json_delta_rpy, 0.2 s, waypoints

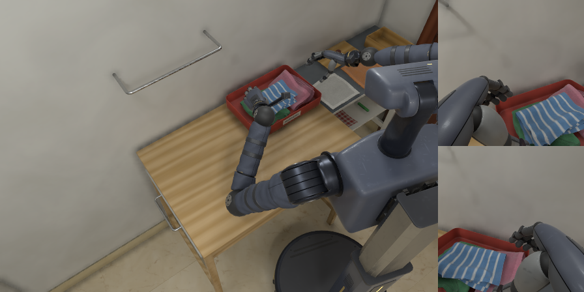R 651 -122 1028, 11 59 -80, 91 26 31, 78, tips 15 1 125, 21 94 126, 4 93 125, -13 94 121, -28 95 107. L 577 144 1026, 40 -40 -82, -91 -27 -32, 78, tips 15 -1 125, 21 -93 126, 4 -93 126, -13 -94 122, -27 -95 107. Base. Camera -338 514 2099, 57 -11 -81, -29 -95 -8

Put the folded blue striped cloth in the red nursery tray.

{"right": {"position": {"x": -11.7, "y": -1.6, "z": 8.6}, "rotation": {"roll": -0.8, "pitch": 3.1, "yaw": 0.5}, "grip": 0.91, "thumb": {"thumb_x": 0.0, "thumb_y": -5.0, "thumb_z": 0.0}, "index": {"index_x": 0.0, "index_y": 4.8, "index_z": 0.0}, "middle": {"middle_x": 0.0, "middle_y": 4.9, "middle_z": 0.0}, "ring": {"ring_x": 0.0, "ring_y": 4.7, "ring_z": 0.0}, "little": {"little_x": 0.2, "little_y": 3.5, "little_z": -1.9}}, "left": {"position": {"x": -10.8, "y": -3.5, "z": 9.5}, "rotation": {"roll": 0.0, "pitch": 0.4, "yaw": 0.1}, "grip": 0.91, "thumb": {"thumb_x": -0.5, "thumb_y": 5.0, "thumb_z": 0.0}, "index": {"index_x": 0.0, "index_y": -5.1, "index_z": 0.0}, "middle": {"middle_x": 0.0, "middle_y": -5.2, "middle_z": 0.0}, "ring": {"ring_x": 0.0, "ring_y": -5.2, "ring_z": 0.0}, "little": {"little_x": 0.0, "little_y": -3.3, "little_z": -0.9}}, "base": {"forward": -0.2, "left": 0.0, "turn_left": 0.0}}
